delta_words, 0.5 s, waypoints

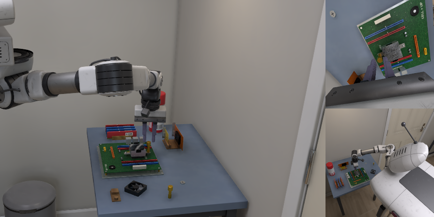R -13 637 1334, 0 100 0, -100 0 -5, 21. Base. Camera 725, 2 36 93, 100 -6 0

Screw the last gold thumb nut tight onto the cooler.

R right 13 up 8 near 42 ccw 33 tipleft 1 open 7 B500500500
